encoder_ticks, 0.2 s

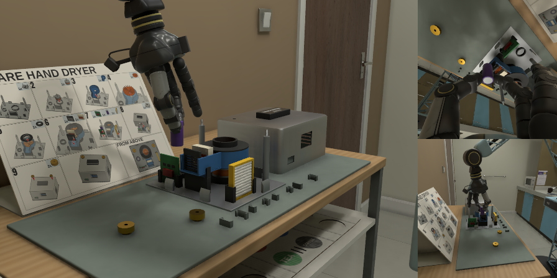R joints -10 35 3 93 -10 66 65, 699 107 170, -19 -17 -97, 68 -73 -1, 18, tips 0 -21 174, 30 99 175, 0 21 177, -30 95 176. Torso joints 521. Camera 14 625 339, 73 -64 -24, -66 -75 -1
1932,2443,2086,3109,1936,2796,2791,18,0,-21,174,30,99,175,0,21,177,-30,95,176,521

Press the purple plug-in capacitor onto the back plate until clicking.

1947,2456,2079,3077,1931,2809,2769,3,0,14,155,30,99,175,0,-33,142,-30,95,177,521
